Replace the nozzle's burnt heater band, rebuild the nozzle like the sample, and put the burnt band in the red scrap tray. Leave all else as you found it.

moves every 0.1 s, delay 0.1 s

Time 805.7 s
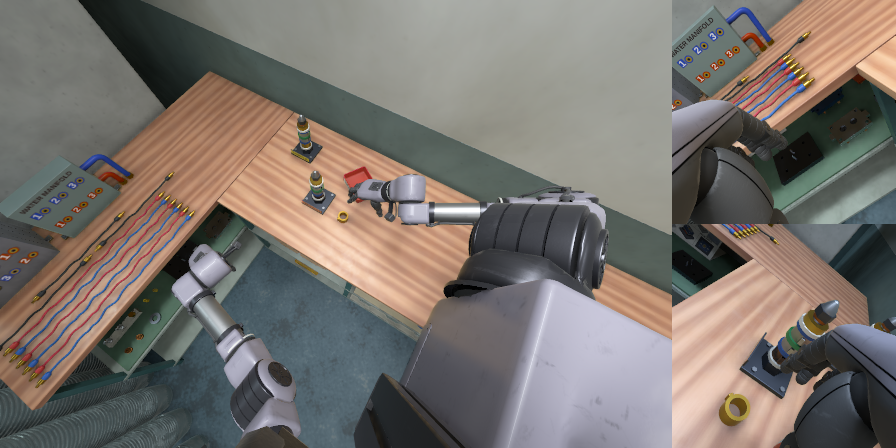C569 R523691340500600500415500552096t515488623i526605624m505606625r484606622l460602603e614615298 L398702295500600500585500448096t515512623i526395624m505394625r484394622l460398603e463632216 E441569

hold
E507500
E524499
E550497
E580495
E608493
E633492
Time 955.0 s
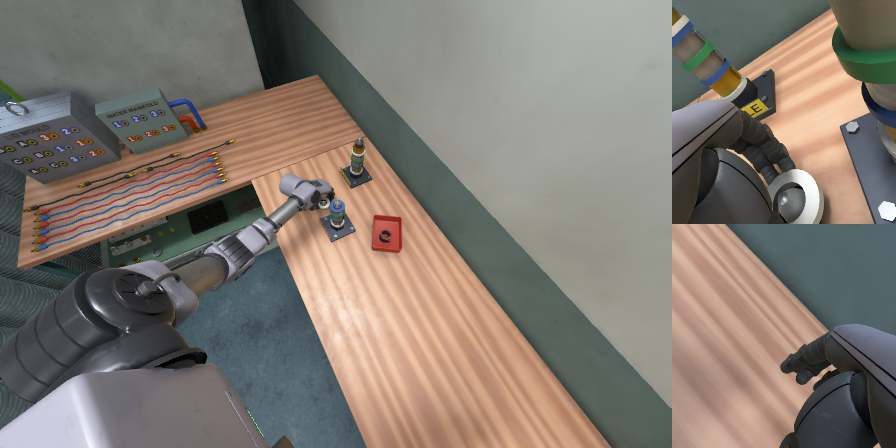C563 R596693181500600500574500567096t515488623i526605624m505606625r484606622l460602603e530616105 L490709388502600502426503433045t515485625i523425626m505426625r488459559l473462554e437640302 E548562

L501465499r500499498l500499498
L503456495
L506453490
L508450487t502483497r500499499l500499499
L508450487
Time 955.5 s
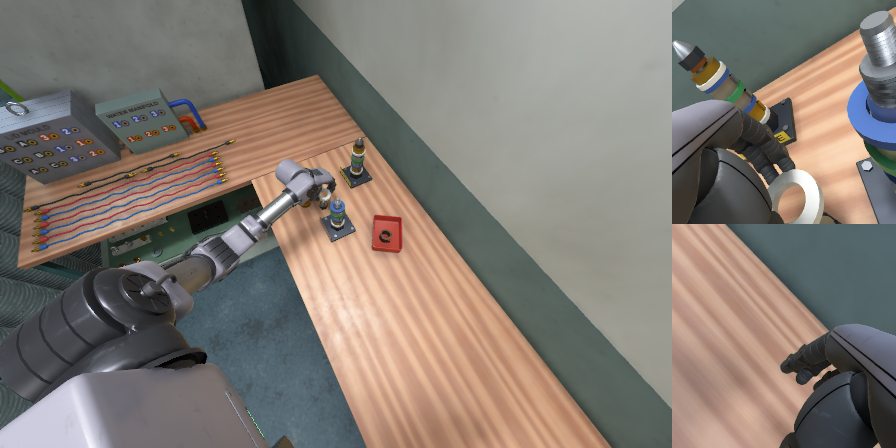C563 R596693181500600500574500567096t515488623i526605624m505606625r484606622l460602603e530616105 L492689385502600502426503433045t515485625i523425626m505426625r488458557l473461552e429639301 E548562

L508450487
L509452485
L513457479
L517465473
L520480468
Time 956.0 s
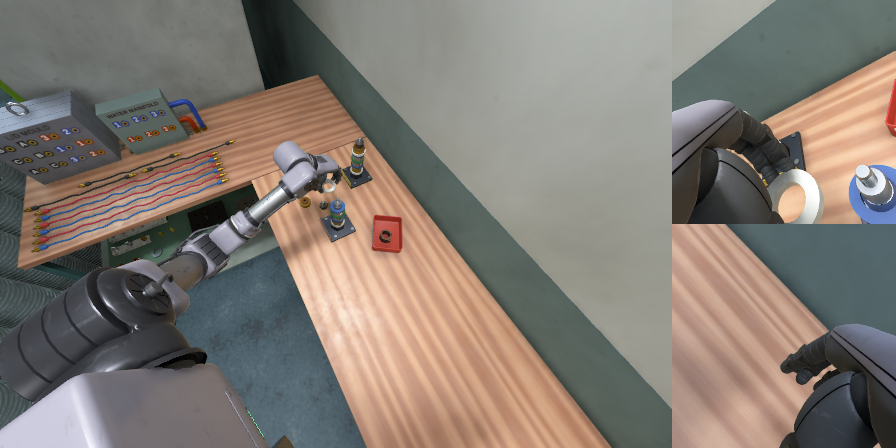C563 R596693181500600500574500567096t515488623i526605624m505606625r484606622l460602603e530616105 L497665376502600502426503433045t515485624i523424626m505426625r488457556l472460551e423637302 E548562

L520495468
L514506477
L508509488
L502506497
hold
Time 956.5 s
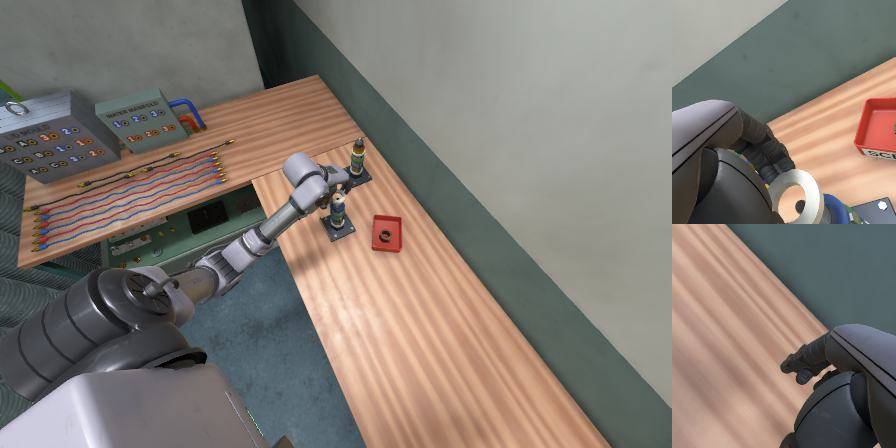C563 R596693181500600500574500567096t515488623i526605624m505606625r484606622l460602603e530616105 L504664365502600502426503433045t515485624i523424626m505426625r488457556l472460551e431644294 E548562

L500500500
hold
L500501500
L500504500
L500509500
L501515500
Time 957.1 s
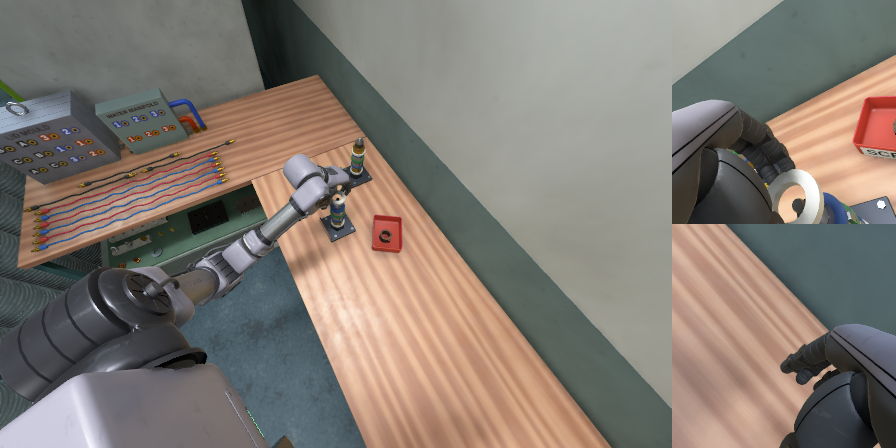C563 R596693181500600500574500567096t515488623i526605624m505606625r484606622l460602603e530616105 L504666365502600502426503433045t515485624i523424626m505426625r488457556l472460551e431644293 E548562

L501521500
L500523500
L500522500
L500516500
L500510500
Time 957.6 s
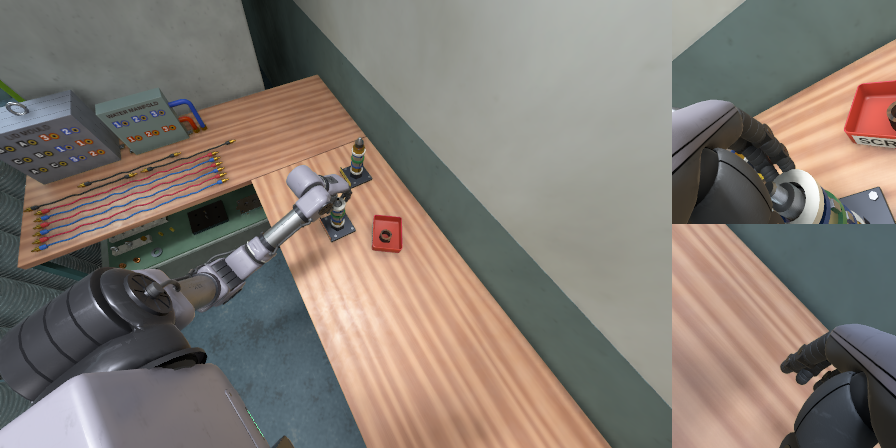C563 R596693181500600500574500567096t515488623i526605624m505606625r484606622l460602603e530616105 L504677365502600502426503433045t515485624i523424626m505426625r488457556l472460551e432646289 E548562

hold
L500501500
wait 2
Lt500487499i500507499m500506499
L500500500t500496500i500502500m500502500
Lt500501500i500499500m500499500
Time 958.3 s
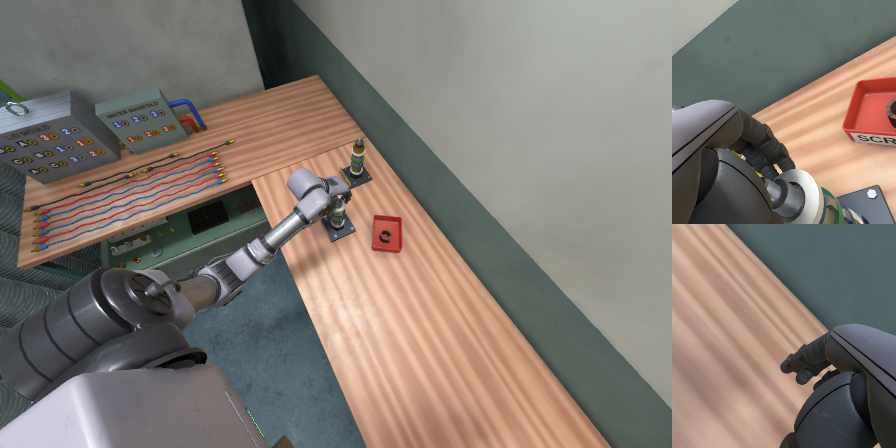C563 R596693181500600500574500567096t515488623i526605624m505606625r484606622l460602603e530616105 L504677365502600502426503433045t515485624i523424626m505425625r488457556l472460551e432646289 E548562

L499499500
L497497503t501500500i500499500m500499500
L493494508t500501500i500499500m500499500
L484492519t500503500i500497500m500497500
L474496527t500505500i501494500m500493500r500501503l500501502
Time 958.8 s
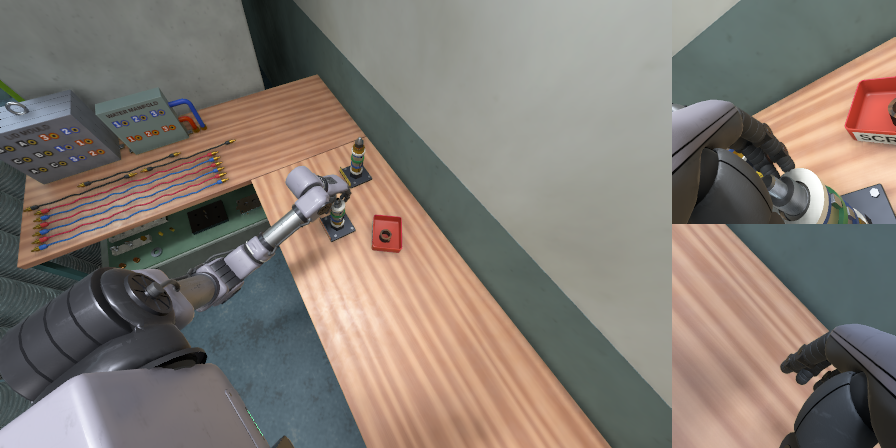C563 R596693181500600500574500567096t515488623i526605624m505606625r484606622l460602603e530616105 L503676366502600502426503433049t515487625i523423626m505424626r488457556l472460551e431645290 E548562

L468510530t500503500r500502506l500501504
L466524528t500501500r500503507l501502505
L467534525t500499500r500501506l500501505
L468537523500500500500r500500504l500501504
L468540522
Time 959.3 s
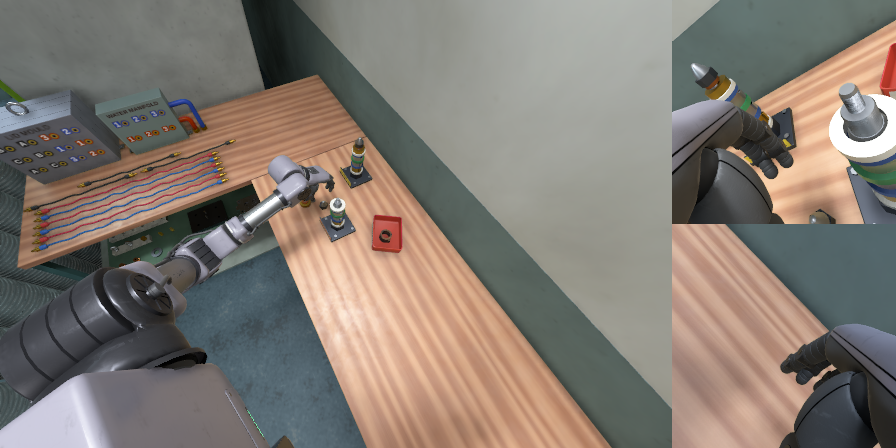C563 R596693181500600500574500567096t515488623i526605624m505606625r484606622l460602603e530616105 L486686382502600501426502433058t515490624i524417626m505417626r489460564l473462557e418636301 E548562

L469538522
L472536520r500500501
L478532516
L486526509
L494518504
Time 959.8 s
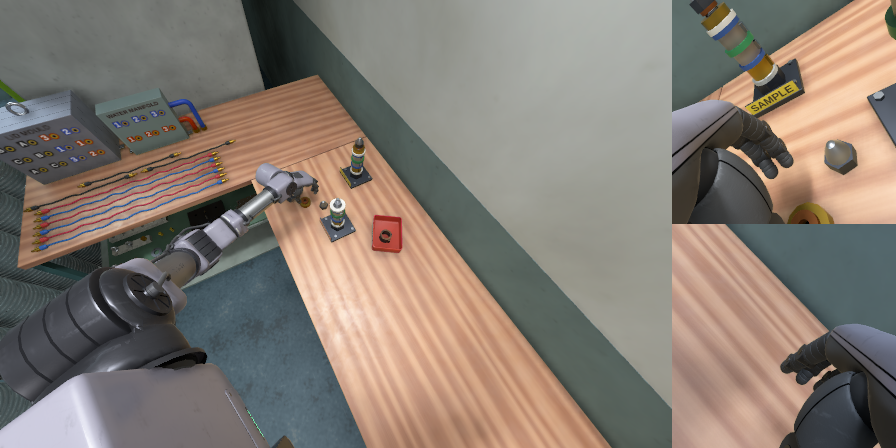C563 R596693181500600500574500567096t515488623i526605624m505606625r484606622l460602603e530616105 L471705392502600501426502433058t515490625i524417626m505417626r489460566l473463559e421635305 E548562

L499508501
L500503500
hold
hold
L500504500t500498500i500501500m500502500
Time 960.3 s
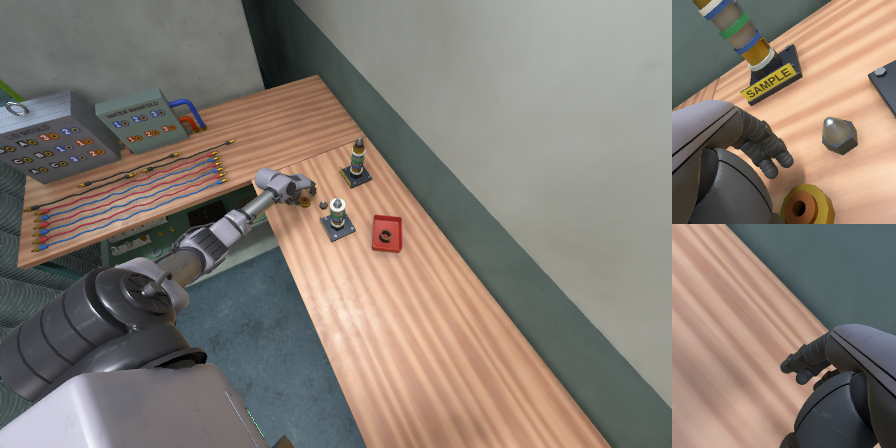C563 R596693181500600500574500567096t515488623i526605624m505606625r484606622l460602603e530616105 L470708392502600501426502433058t515490625i524417626m505417626r489460566l473463559e422635305 E548562

L499509500t500495500i500505500m500505500
L499512500m500505500
L500512500t500495500i500505500m500506500
L500510500t500496500i500505500m500506500
L500506500t500496500i499506500m500506500
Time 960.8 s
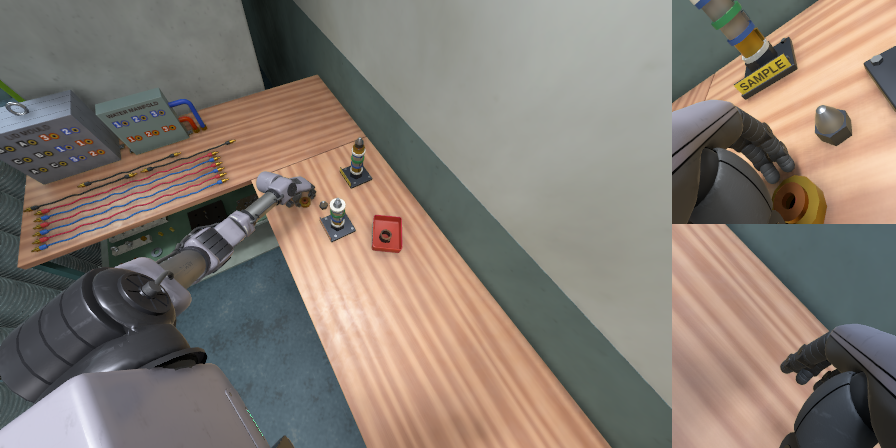C563 R596693181500600500574500567096t515488623i526605624m505606625r484606622l460602603e530616105 L470713392502600501426502433047t515485625i523422626m505423626r489460566l473463559e425636305 E548562

L500502500t500501500i499506500m500506500
Li499506500m500501500
Li499506500
Lt500490499i500503499m500504498r500500499
Lt501480497i500506498m500509497r500500497l500500498
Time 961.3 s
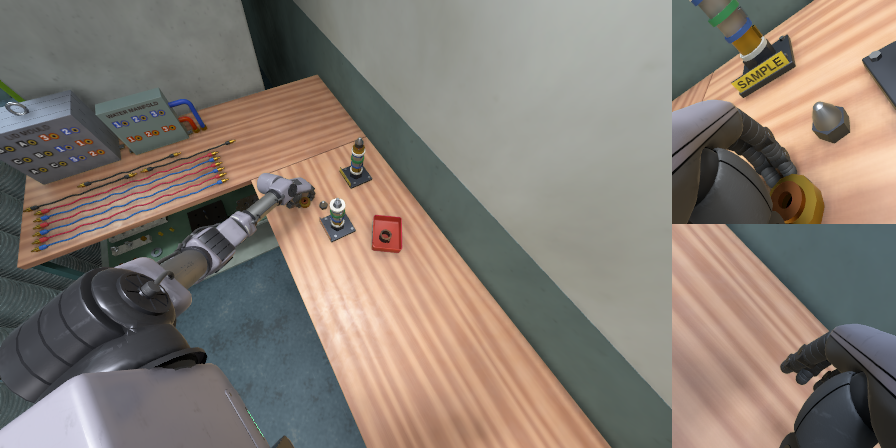C563 R596693181500600500574500567096t515488623i526605624m505606625r484606622l460602603e530616105 L470714392502600502426502433042t515486625i523429626m505427626r489460566l473463559e426636305 E548562

hold
Li499507498r500500497l500500497
Li499509498m500509498r500500497
L500499500t502482496m500510497l500500498
L500493500t502481496r500500497l500500498
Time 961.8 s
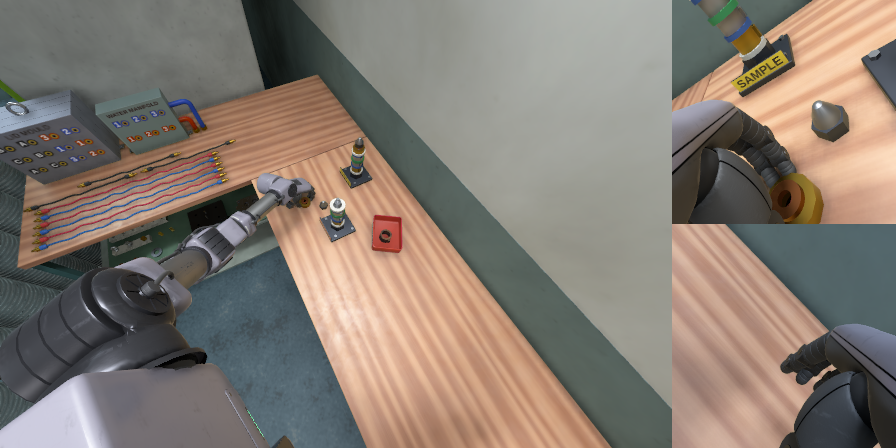C563 R596693181500600500574500567096t515488623i526605624m505606625r484606622l460602603e530616105 L470714392502600501426502433039t515483624i523429625m505428625r489460561l473463556e426636305 E548562

L500485501i499509498l500500498
L500470501m500510497r500499497l500499498
L501457500t502480496i499510498l500499498
L508450494500498500500t502478496i499511498m500512497r500499498l500499498
L516451487500496500500t502476494i499512497m500512496r500499498
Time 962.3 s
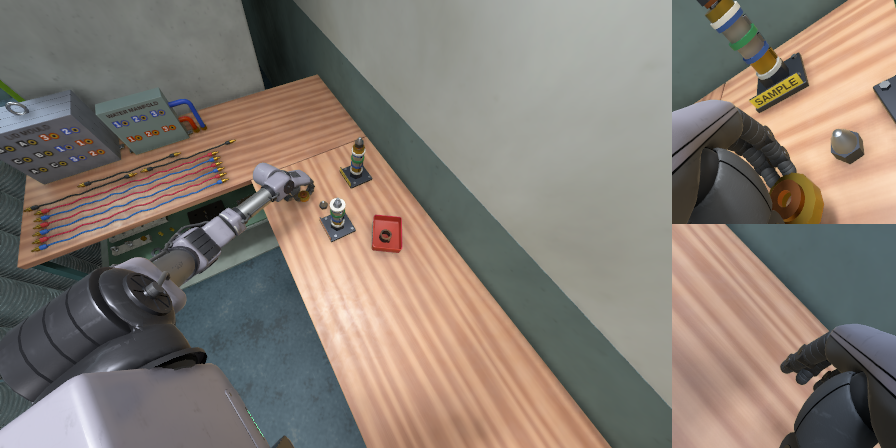C563 R596693181500600500574500567096t515488623i526605624m505606625r484606622l460602603e530616105 L471697391501600502427502432039t515483624i523429625m505428625r488459557l473462552e416633304 E548562

L525456480500495500500l500499499
L530459476500493500500r500499499
L534460474499492499500t502476495l500499499
L534461473499492500500
L534460474500493500500
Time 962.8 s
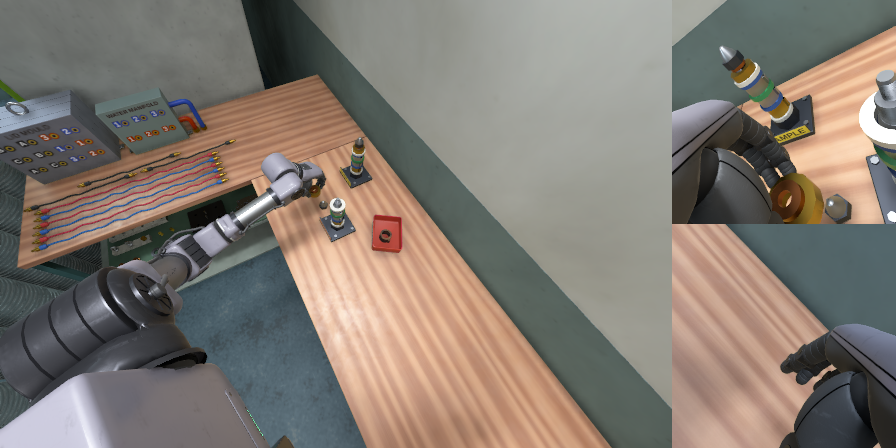C563 R596693181500600500574500567096t515488623i526605624m505606625r484606622l460602603e530616105 L487675379501600502436502423038t515483624i523429625m505429625r488457556l472460551e416637299 E548562

L533461474500493500500
L533461474499492500500
L532467475499493500500
L525492482500495500500
L515518489500497500500
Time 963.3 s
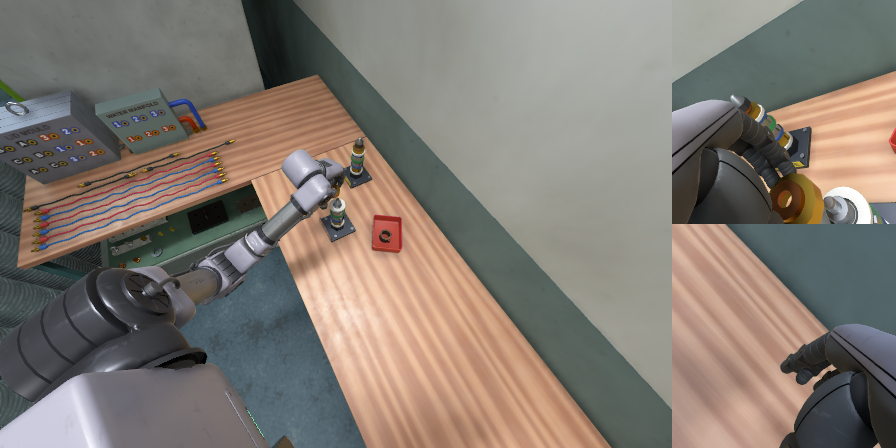C563 R596693181500600500574500567096t515488623i526605624m505606625r484606622l460602603e530616105 L503659366501600503446503416038t515483624i523430625m505429625r488457556l472460551e437645291 E548562

L506526495
L502519499
L501510501
hold
L500500500
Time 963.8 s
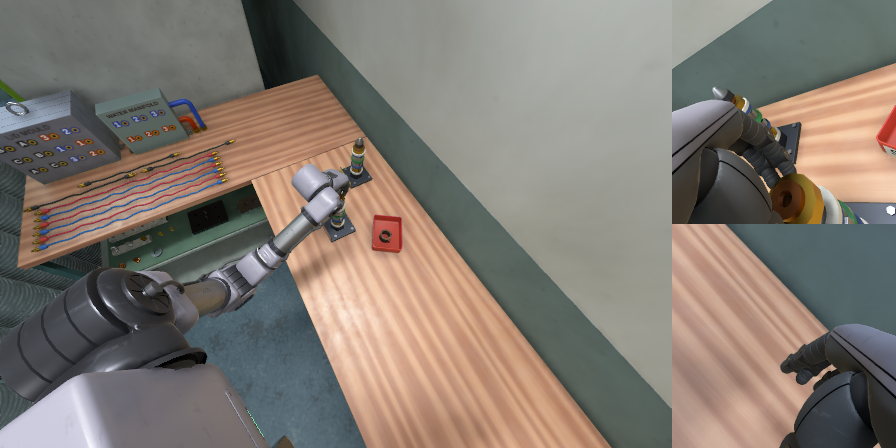C563 R596693181500600500574500567096t515488623i526605624m505606625r484606622l460602603e530616105 L504668365501600502447503415038t515483624i523430625m505429625r488457556l472460551e439647286 E548562

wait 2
L500500501
L500501501
L500503501
L500504500
hold
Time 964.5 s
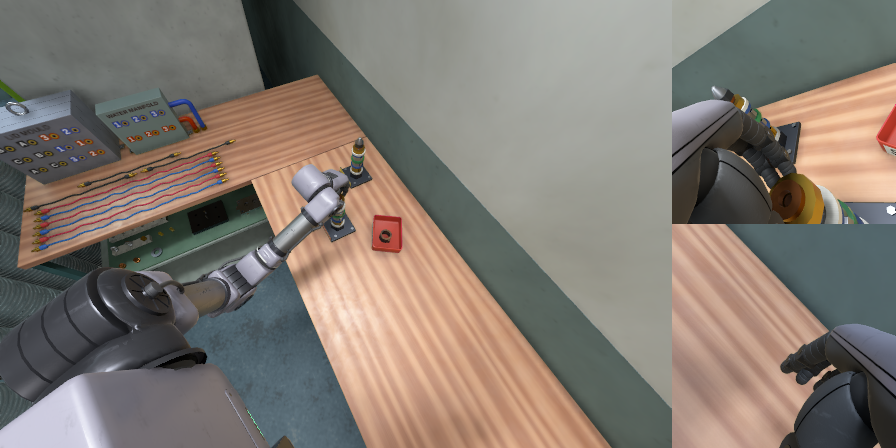C563 R596693181500600500574500567096t515488623i526605624m505606625r484606622l460602603e530616105 L504668365501600502447503415038t515483624i523430625m505429625r488457556l472460551e439647286 E548562

hold
hold
L501499501
L502500501500501500500
L501502501500508500500
L500504500500515500500
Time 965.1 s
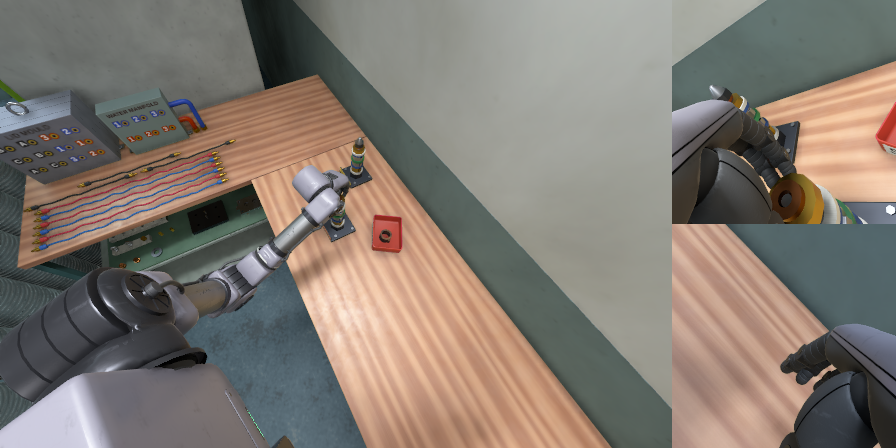C563 R596693181500600500574500567096t515488623i526605624m505606625r484606622l460602603e530616105 L504669365501600502447503415038t515483624i523430625m505429625r488457556l472460551e440648286 E548562

L499506500500518500500
L500507500500518500500t503475495i499511498
L500504500500511500500
hold
hold
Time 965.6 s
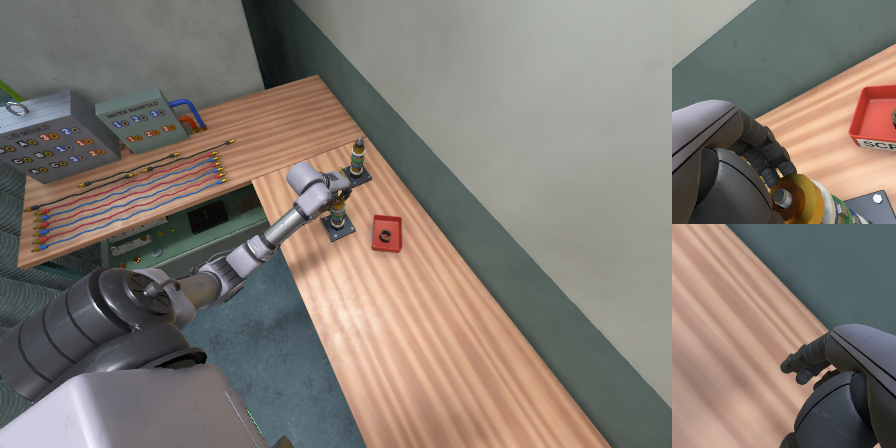C563 R596693181500600500574500567096t515488623i526605624m505606625r484606622l460602603e530616105 L504672365501600502426502433038t516483624i523430625m505429625r488457556l472460551e433645291 E548562

L499502499499499501500t502481496i499508498m500509497
L497502501498499502500t501494499i500503499m500503499
L496502512498499501500t500501500i500499500m500499500
L497502524499498501500
L507500529t499500500i500499500
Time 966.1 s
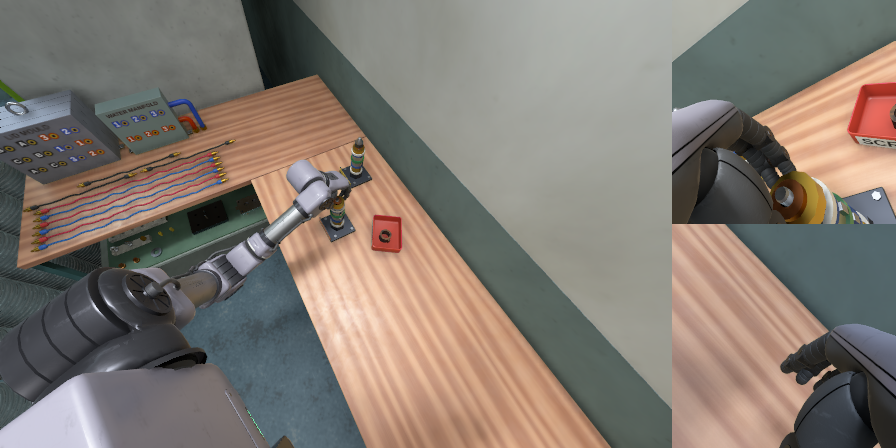C563 R596693181500600500574500567096t515488623i526605624m505606625r484606622l460602603e530616105 L503673367500600500427500432040t517485624i523429625m505430625r488457556l472460551e433644293 E548562

L518499527501498500500i500498500m500498500
L526499517t501497500i500497500m500496500
L529499507500498499500t503499500i501492500m500492500r500501503l500501502
L526500494t505503500i501489500m500490500r500502506l500501504
L520501483500497500500t506507500i501490500m500491500r500503507l500501504
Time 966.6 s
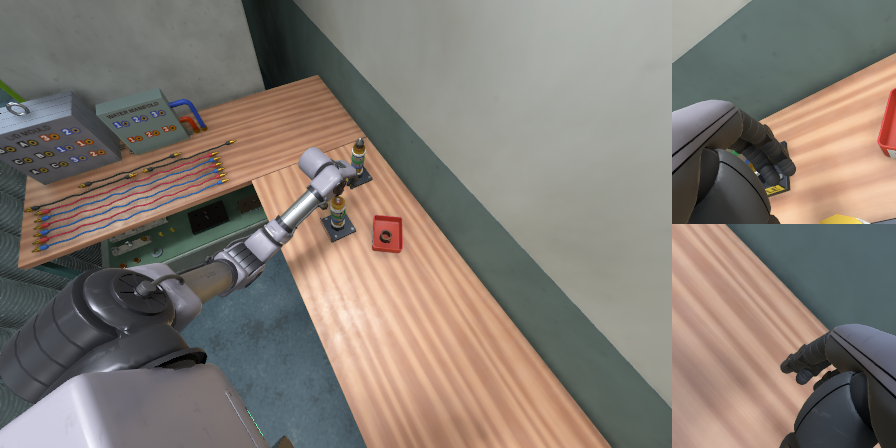C563 R596693181500600500574500567096t515488623i526605624m505606625r484606622l460602603e530616104 L513673377500600500429500430049t511487624i523423625m505422625r488458557l472461552e449642298 E548562

L508502476t506509500r500501506l500501505
L497502474500498500500t505512500r500500504l500501504
L485503479500498500500t502513500m500499500r500500503l500501504
L478502486500498500500t498513499
L475501498500498501500t495510499r500500501
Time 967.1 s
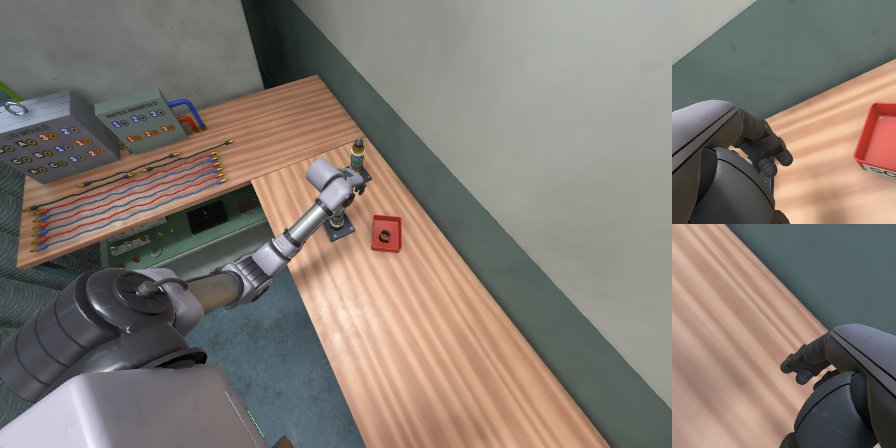C563 R593696178500600500574500567096t515488623i526605624m505606625r484606622l460602603e526619102 L511676365500600500431500428063t521493625i524415625m505415625r489460565l473462559e442650288 E548562

L476500508t494505499
L483500518500498500500t496499500
L492500523t497494501
L504500522499499500500t499493501
L513499520500498500500t500491501
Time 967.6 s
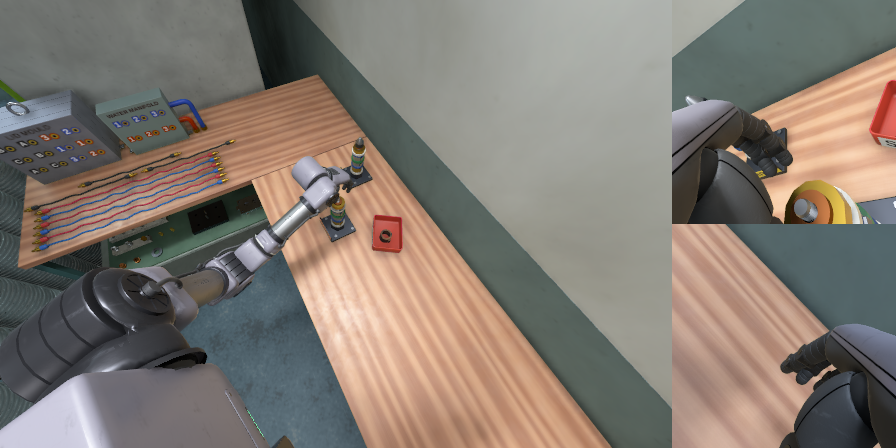C563 R596693181500600500574500567096t515488623i526605624m505606625r484606622l460602603e530616105 L505673374499600500433499425070t514501624i524415625m505415625r489460566l473463559e439643296 E548562

L522499512t502490501
L526499501500498499500t504489501
L524500489500498499500t506492500
L518501480500498500500t508497500
L507503475500498500500t507503500
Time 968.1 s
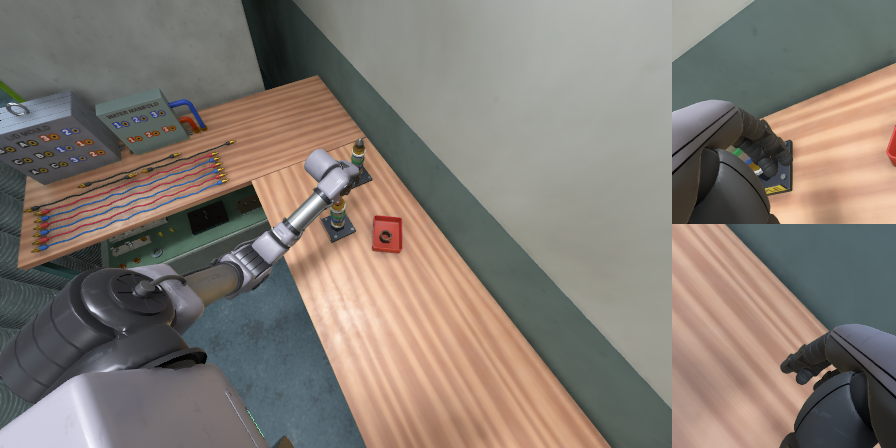C563 R596693181500600500574500567096t515488623i526605624m505606625r484606622l460602603e530616104 L515673376500600500435500424054t513485624i524415625m505415625r489460566l473463559e451644294 E548562

L495503475500497500500t505507500
L484503479t503509500
L477503486500498501500t499511500
L474502499t496511500
L475501510500499501500t493509500
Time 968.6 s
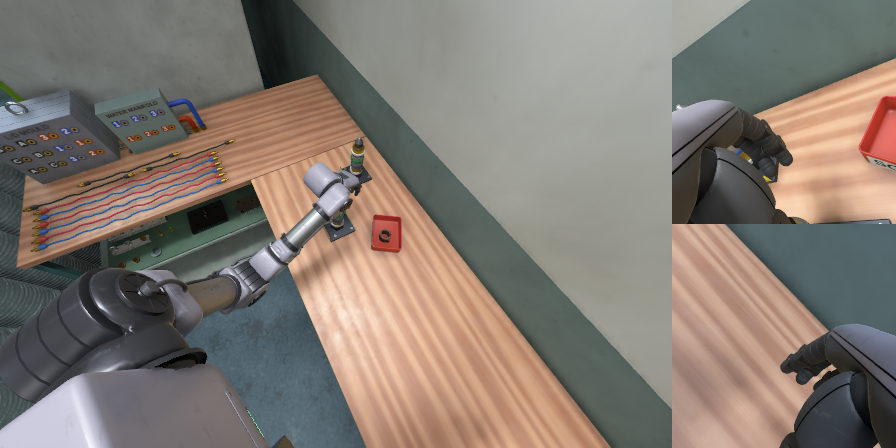C563 R596693181500600500574500567096t515488623i526605624m505606625r484606622l460602603e530616105 L510674367500600500438500421061t523491624i524415625m505415625r489460566l473463559e443647288 E548562

L483499520500498500500t492504500
L493499525t492500500
L506499524500499500500t494496500
L515499520500498500500t497494501
L523499509t500493501
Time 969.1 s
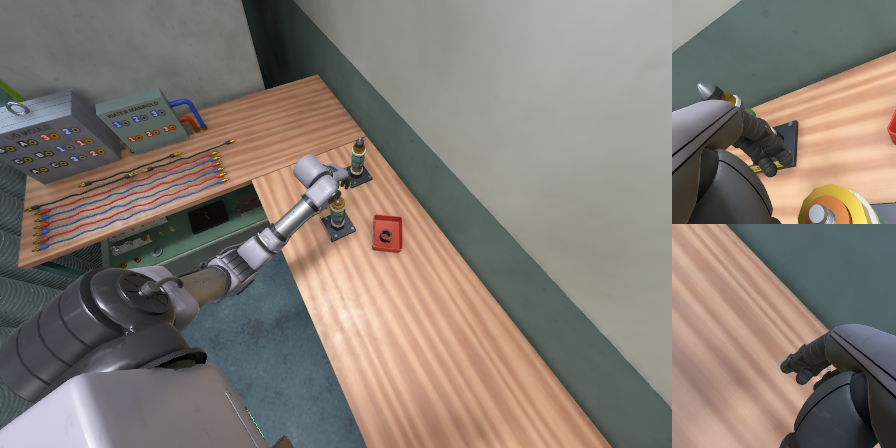C563 R596693181500600500574500567096t515488623i526605624m505606625r484606622l460602603e530616105 L505674376499600500440499420070t512500624i524415625m505415625r489460566l473463559e441644295 E548562

L526500499500498500500t504492501
L522501488t507493501
L517501478500498499500t510498501
L505502473500497500500t509504500
L493503473t507508500
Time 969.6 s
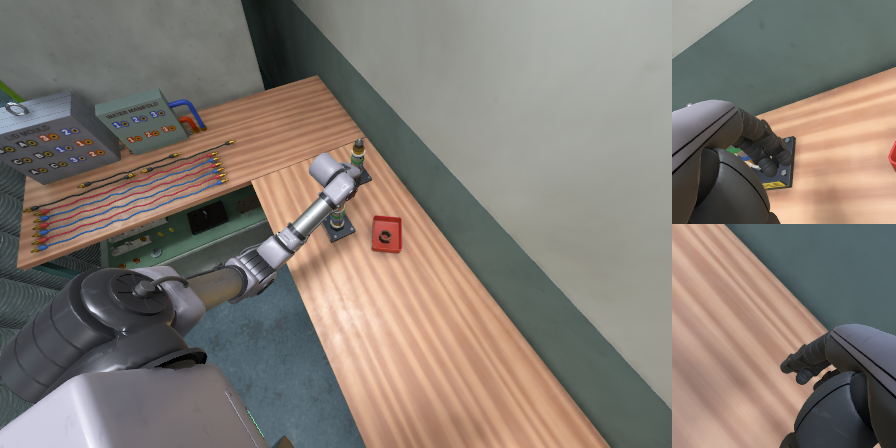C563 R593696178500600500574500567096t515488623i526605624m505606625r484606622l460602603e526619102 L513676372500600500442500419054t514484625i524415625m505415625r489460566l473463559e450648289 E548562

L482503480499498501500t503511500
L475503490500498500500t499513500
L474502502500498500500t496511499
L476501511t493507499
L485499521500499500500t492501500
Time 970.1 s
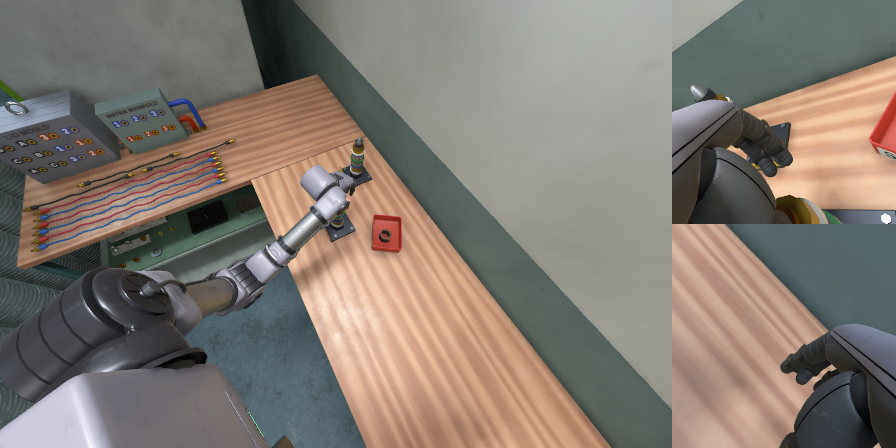C563 R596693181500600500574500567096t515488623i526605624m505606625r484606622l460602603e530616105 L506674369500600500446500416068t521499624i524415625m505415625r489460566l473463559e441646289 E548562

L496499524500498500500t493497500
L508499523t495495500
L517499518501498500500t498493500
L523500508t501492500
L526500497500498500500t504493501
